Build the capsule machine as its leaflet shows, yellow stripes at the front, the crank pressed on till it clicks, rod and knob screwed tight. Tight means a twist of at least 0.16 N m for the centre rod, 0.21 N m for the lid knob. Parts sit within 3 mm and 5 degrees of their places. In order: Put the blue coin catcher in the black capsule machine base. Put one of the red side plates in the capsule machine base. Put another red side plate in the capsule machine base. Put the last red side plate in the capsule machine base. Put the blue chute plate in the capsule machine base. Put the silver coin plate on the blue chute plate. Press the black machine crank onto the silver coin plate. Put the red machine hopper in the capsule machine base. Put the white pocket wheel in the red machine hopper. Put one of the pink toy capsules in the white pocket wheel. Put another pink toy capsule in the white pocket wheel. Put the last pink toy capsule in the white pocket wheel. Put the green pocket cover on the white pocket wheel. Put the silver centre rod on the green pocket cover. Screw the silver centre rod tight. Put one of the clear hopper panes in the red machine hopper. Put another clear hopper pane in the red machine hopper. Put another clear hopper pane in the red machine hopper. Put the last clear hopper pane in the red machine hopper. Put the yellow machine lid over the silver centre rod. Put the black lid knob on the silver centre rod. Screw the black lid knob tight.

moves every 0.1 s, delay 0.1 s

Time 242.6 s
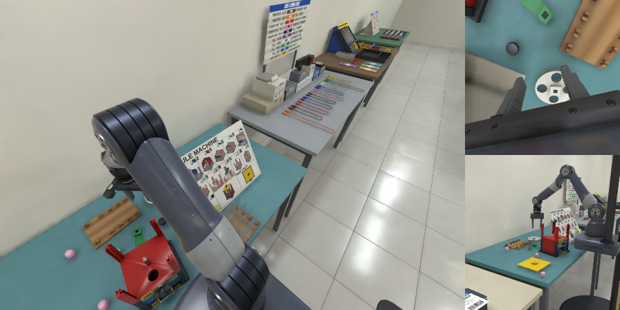C543 R405664362499600499400499507056e453549321

R500526544501515500500
R500524540501514500500
R500520533501512500500
R500513522501508501500
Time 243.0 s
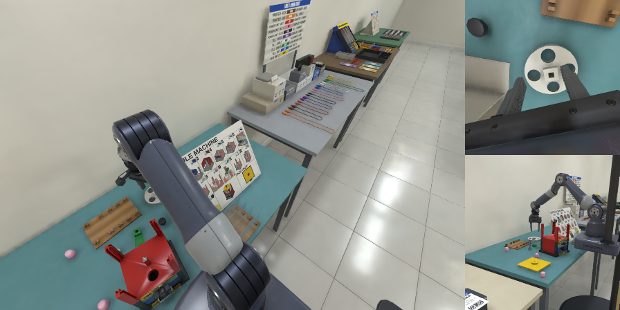C543 R405676381500600499405500530056e449563334

R500507512501504501500
R500502505
hold
R501499499500500500500
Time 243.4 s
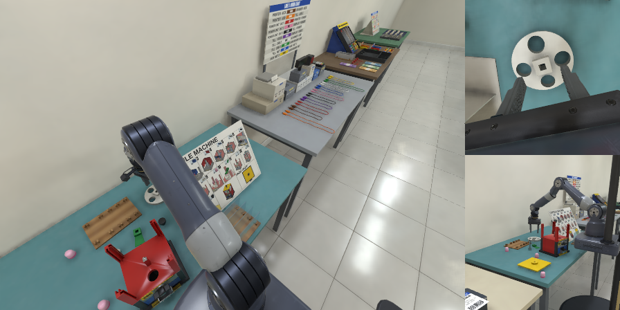C543 R405680388500600500407500538056e449568338

R501499499
hold
R501503500
R501511500
R501517500
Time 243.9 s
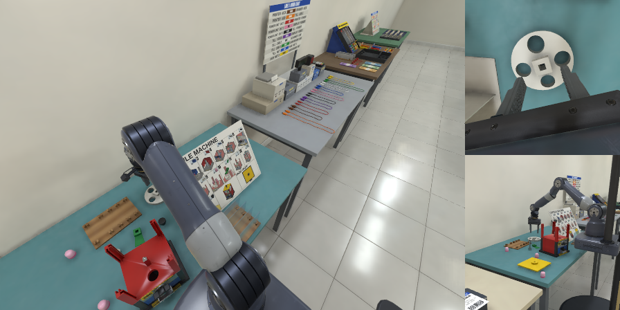C543 R405681388500600500407500538056e449569338

R502520499
R502519499
R501516500
R500511500
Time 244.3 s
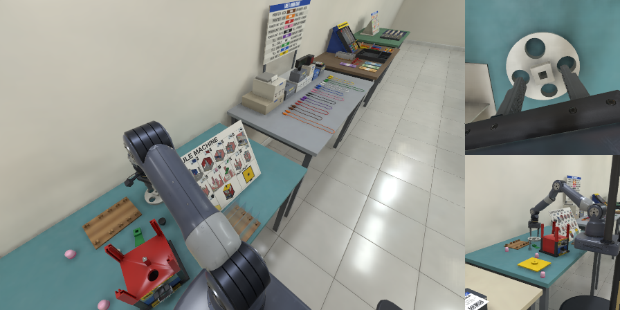C543 R405690388500600500407500538056e447574340

R501508499
R501505500
hold
hold
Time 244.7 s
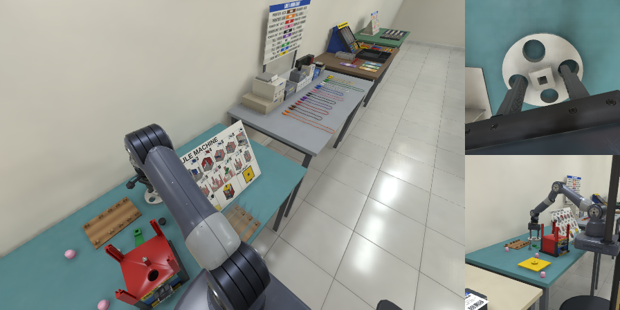C543 R405694388500600500407500538056e446576341

R500499499500500500468
hold
hold
hold
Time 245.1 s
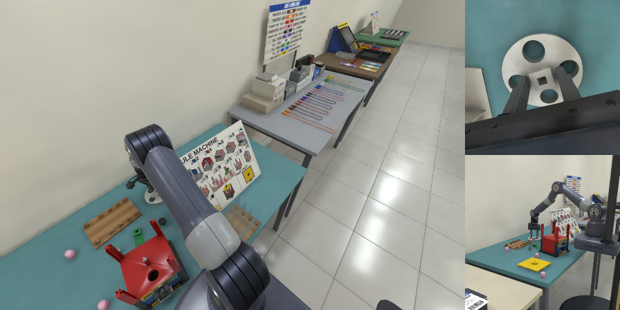C543 R405694388500600500407500538043e446577341

hold
R501499500
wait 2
R501490499500500500490
R500481498
R495477491500498500500
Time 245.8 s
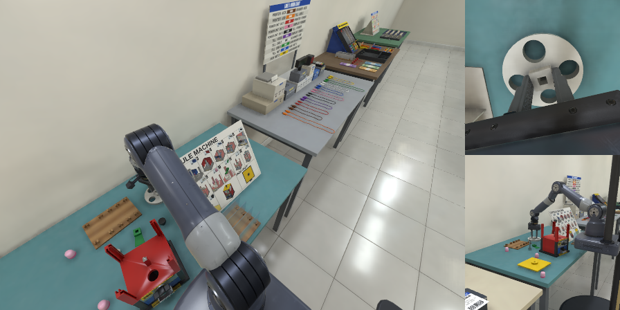C543 R405692388500600500407500538031e446576341

R490477482500495500500
R483472471500493500500
R478468462500491500500
R476465456500489500500
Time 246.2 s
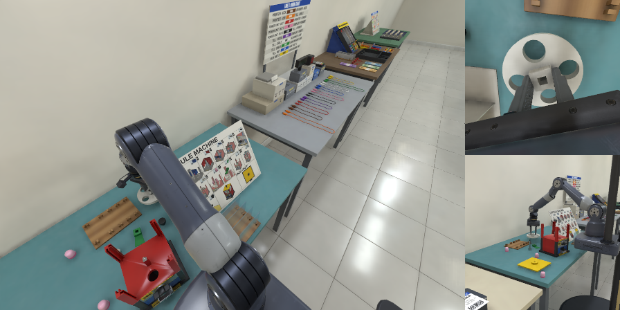C543 R400682380500600500405500532031e446568334

R477463454500488500500
R479461453500487500500
R482460452499487500500
R487458451499486500500
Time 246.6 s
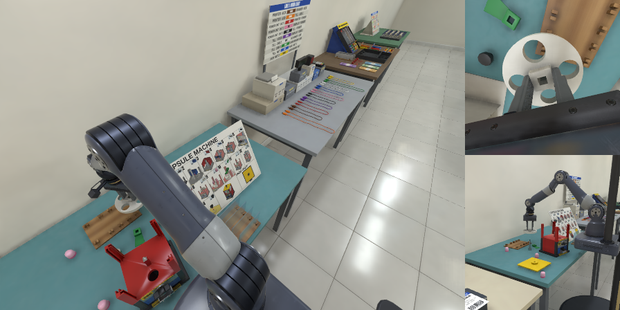C543 R391668363500600501401500516031e445556320

R493457452500486500500
R501456453500486500500
R509456455499485500500
R519456456499485500500
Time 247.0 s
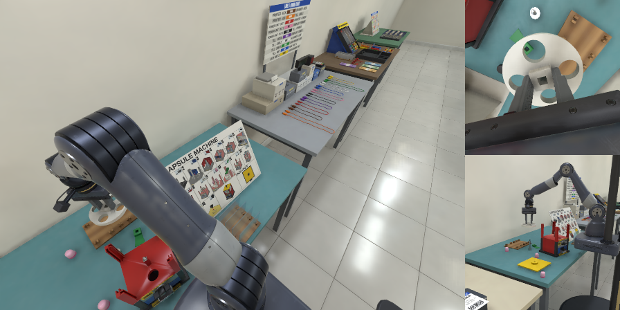C543 R385650342500600501400500495031e450544306

R528460458499485500500
R538470459499484500500
R547482461500484500500
R553494465500485500500
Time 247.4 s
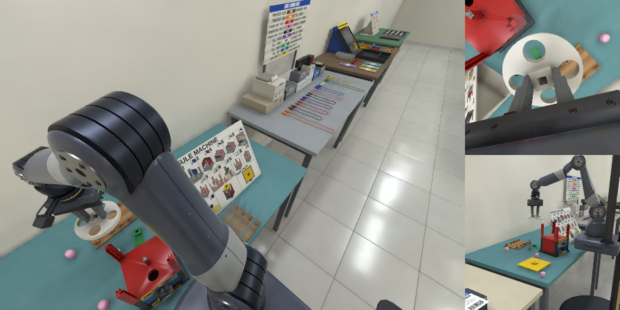C543 R396631320499600500405499469031e467532293

R556503467499485499500
R556509471499487499500
R551513475500490500500
R535524484500493500500
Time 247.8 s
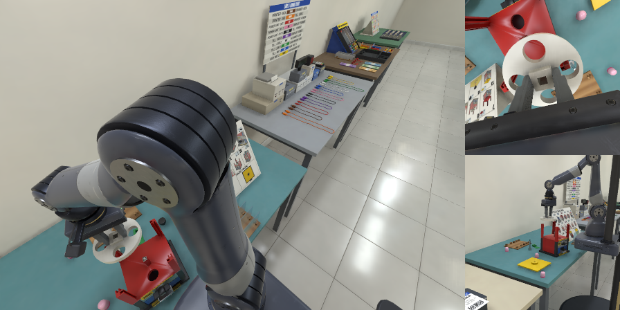C543 R419631305499600500414500449031e487526284

R517534493499495499500
R506532499499497499500
R502520501
R501509501
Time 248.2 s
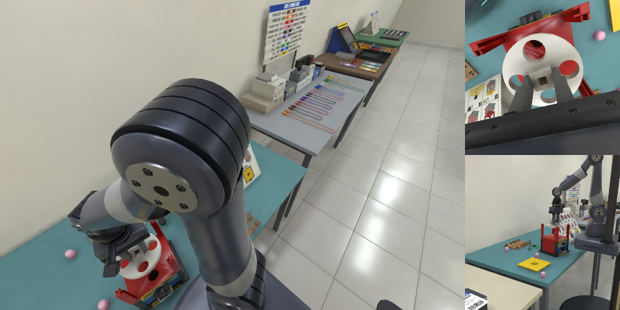C543 R429644301500600500419500442031e487526284

hold
R501499500
hold
hold
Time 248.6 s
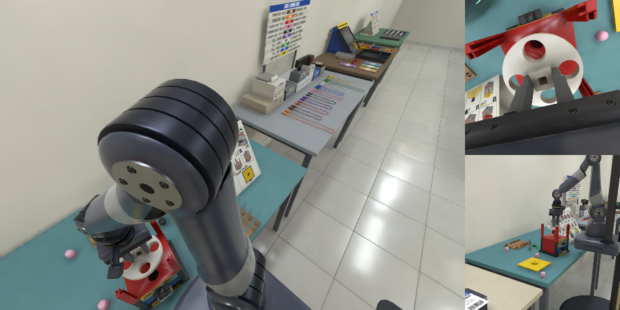C543 R429646301500600500419500442031e485526284

R501501500
R501504500500499500500
R501505501
R500505501
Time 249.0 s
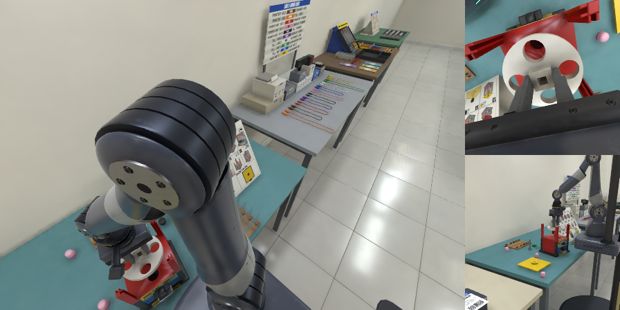C543 R429647301500600500419500441031e485526285

R500505500
R501505500
R501505500
R500505500
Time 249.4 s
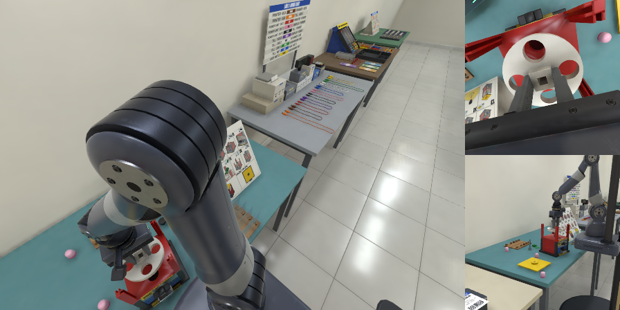C543 R429650301500600500419500441031e482527285

R500504500
R501504501
R501505501
R500505500
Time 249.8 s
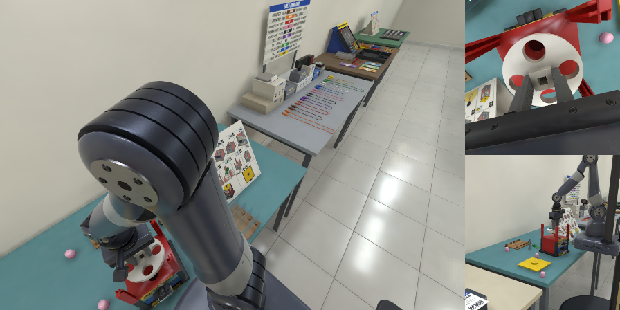C543 R429653301500600500419500441031e480527286

R501505500
R501505500
R501505500
R501505500
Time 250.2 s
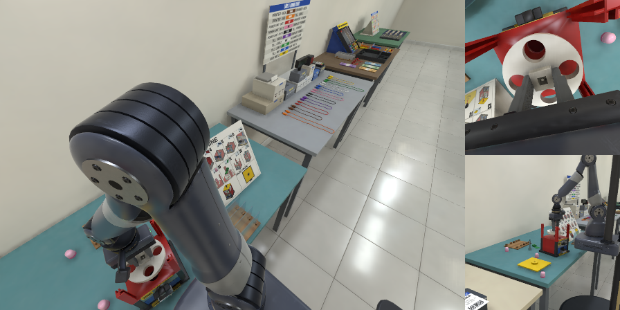C543 R429655301500600500419500441031e478528287

R501505500
R501505500
R501505500
R501505500
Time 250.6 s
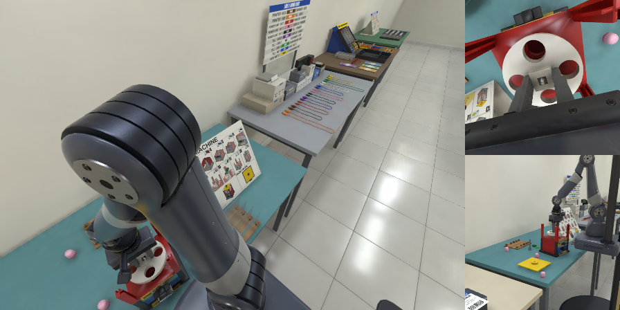C543 R429657301500600500419500441031e475528287

R500505499
R500505499
R501504500
R501505500
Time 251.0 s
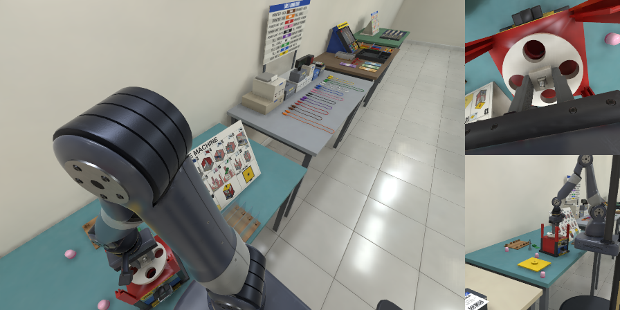C543 R429660301500600500419500441031e473529288

R500505499
R500505499
R500505499
R500504500
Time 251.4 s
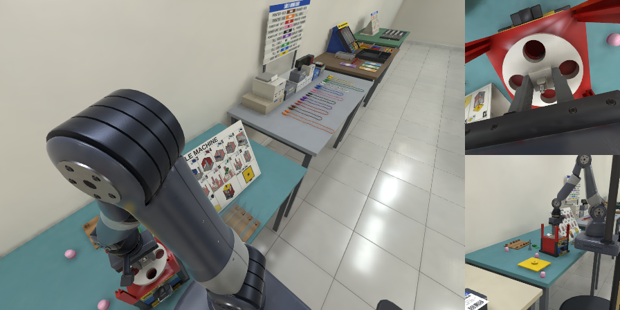C543 R429662301500600500419500441031e470530289

hold
hold
R501499500500500500500
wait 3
R500500500500500500515
R500500500500500500512
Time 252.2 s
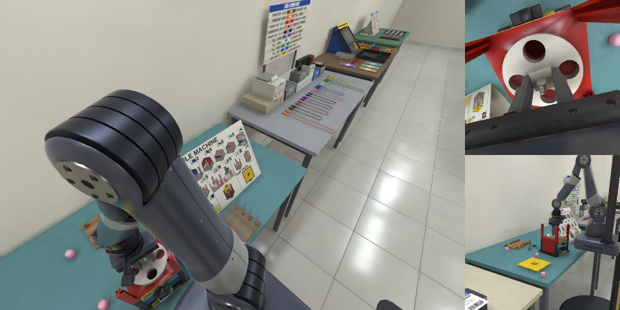C543 R429663301500600500419500441031e470530289

hold
hold
R501496500
R500487500
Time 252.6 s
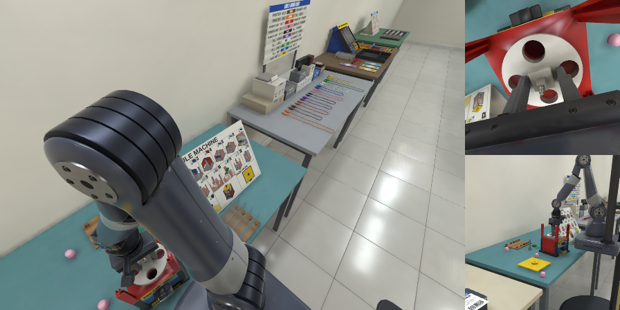C543 R429663301500600500419500441043e469531289

R497476497500499501500
R492465492500498501500
R484464484500496500500
R471477473499493499500
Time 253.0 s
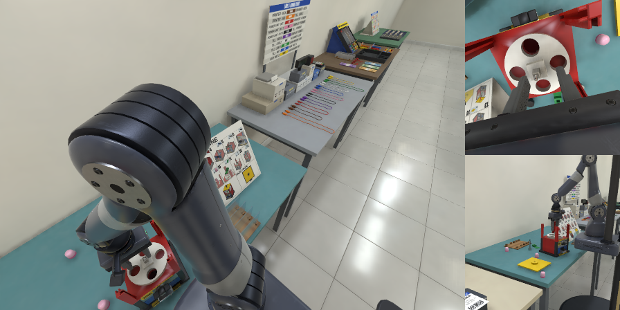C543 R426651298499600501420499440043e478528286

R461495464499491499507
R459510459500491500500
R460519456500490501500
R463523454499490500500
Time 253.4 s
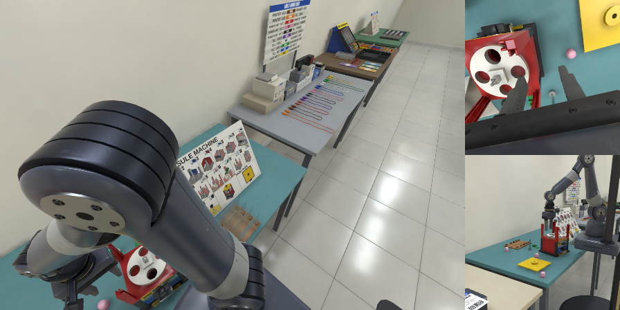C543 R410650282500600501429500430050e471529281

R467524452499490500500
R471524450499490501500
R475523448499490501500
R479524444499489501500
